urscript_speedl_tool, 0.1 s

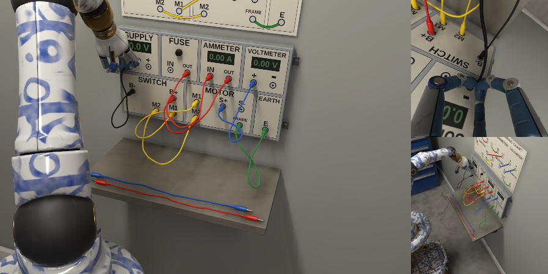R -218 364 1087, 17 82 55, -95 -2 32, 0, tips 0 -14 133, 3 0 134, -7 4 134. Base. Camera 1456, 2 47 88, 100 -5 0

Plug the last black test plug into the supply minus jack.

speedl(in_tool([0.000, 0.000, 0.000, 0.00, 0.00, 0.00]), a=5)
rq_move(254)
set_thumb([0.000, 0.000, 0.000])
set_index([0.000, 0.000, 0.000])
set_middle([0.000, 0.000, 0.000])
set_base([0.000, 0.000, 0.00])
